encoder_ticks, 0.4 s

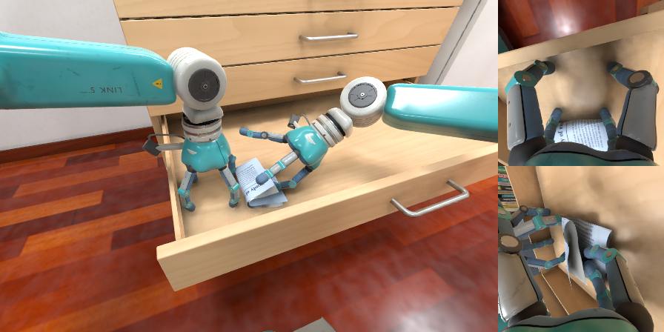R joints 31 50 -28 104 86 -52 163, 453 -174 312, 10 76 -65, -76 -36 -54, 103, tips 0 -102 102, 15 0 123, 0 14 123, -100 0 104. L joints 89 9 -78 68 -118 79 112, 474 -66 296, -1 0 -100, 85 53 -1, 93, tips 0 53 123, 53 0 123, 0 -53 123, -53 0 123. Torso joints 18. Camera 163 -29 607, 72 -27 -64, -34 -94 0
2404,2612,1732,3234,3024,1461,3904,103,0,-102,102,15,0,123,0,14,123,-100,0,104,3062,2147,1164,2824,711,2948,3322,93,0,53,123,53,0,123,0,-53,123,-53,0,123,18

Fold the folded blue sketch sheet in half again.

2416,2596,1720,3227,3005,1464,3917,104,0,-103,102,15,0,124,0,15,123,-101,0,103,3062,2147,1164,2824,711,2948,3322,93,0,53,123,53,0,123,0,-53,123,-53,0,123,18
